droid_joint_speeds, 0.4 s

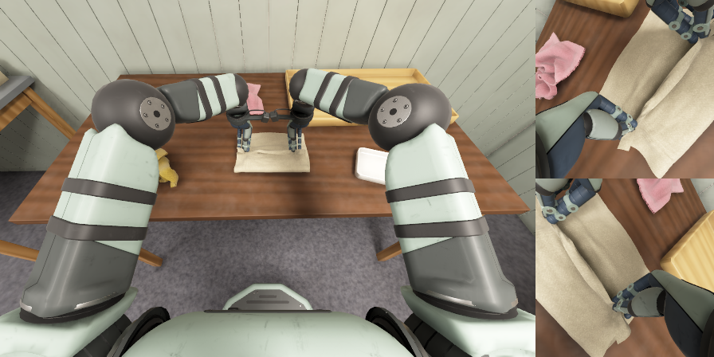R joints 117 -1 37 59 48 -41 -27, 587 -84 39, -47 -4 -88, 88 8 -47, 0, tips 12 36 105, 19 43 106, 4 43 106, -10 38 103. L joints 120 -5 28 61 36 -46 -17, 587 73 36, -47 5 -88, -88 9 47, 0, tips 11 -39 104, 18 -39 105, 4 -42 106, -11 -38 102. Torso joints 602. Base. Head 0 55. Camera 128 0 524, 57 0 -82, 0 -100 0

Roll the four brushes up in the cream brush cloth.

[-0.08, -0.02, -0.03, -0.09, -0.06, 0.06, 0.00, 1.00, 0.000, 0.000, 0.000, 0.000, 0.000, 0.000, 0.000, 0.000, 0.000, 0.000, 0.000, 0.000, -0.08, -0.01, -0.02, -0.07, -0.04, 0.08, 0.00, 1.00, 0.000, 0.000, 0.000, 0.000, 0.000, 0.000, 0.000, 0.000, 0.000, 0.000, 0.000, 0.000, 0.000, 0.000, 0.000, 0.000, 0.00, 0.00]
